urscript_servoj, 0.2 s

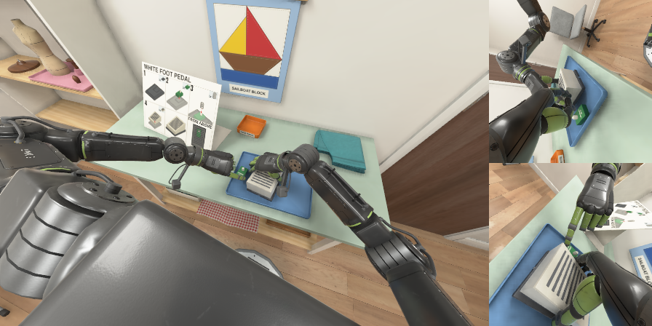R joints 47 7 -64 92 50 -69 -26, 420 117 43, 20 -4 -98, 0 100 -4, 96, tips 15 -15 121, 21 110 123, 4 99 125, -13 98 121, -27 89 109. L joints 23 85 -57 126 88 -15 -72, 370 247 63, 56 -4 -83, -5 99 -9, 0, tips 33 -78 95, 29 -109 121, 5 -41 64, -10 -38 59, -22 -37 55. Torso joints 431. Base. Head 28 54. Camera 87 37 590, 52 27 -81, 46 -89 0
servoj([0.8117, 0.1298, -1.1178, 1.6130, 0.8654, -1.2048, -0.4556]) # right
rq_move(0) # right
set_thumb([0.015, -0.015, 0.121]) # right
set_index([0.021, 0.110, 0.123]) # right
set_middle([0.004, 0.099, 0.125]) # right
set_ring([-0.013, 0.098, 0.121]) # right
set_little([-0.027, 0.089, 0.109]) # right
servoj([0.3993, 1.4785, -0.9984, 2.2003, 1.5315, -0.2664, -1.2551]) # left
rq_move(255) # left
set_thumb([0.033, -0.078, 0.095]) # left
set_index([0.029, -0.109, 0.121]) # left
set_middle([0.005, -0.041, 0.064]) # left
set_ring([-0.010, -0.038, 0.059]) # left
set_little([-0.022, -0.037, 0.055]) # left
set_torso([0.431])
set_base([0.000, 0.000, 0.0000])
set_head([0.4820, 0.9434])

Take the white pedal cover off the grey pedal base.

servoj([0.8266, 0.1276, -1.1089, 1.6288, 0.8745, -1.2270, -0.4430]) # right
rq_move(78) # right
set_thumb([0.015, 0.017, 0.125]) # right
set_index([0.021, 0.091, 0.128]) # right
set_middle([0.004, 0.091, 0.125]) # right
set_ring([-0.013, 0.096, 0.122]) # right
set_little([-0.027, 0.098, 0.106]) # right
servoj([0.3991, 1.4790, -0.9986, 2.2006, 1.5322, -0.2657, -1.2560]) # left
set_little([-0.022, -0.037, 0.054]) # left
set_head([0.4807, 0.9429])
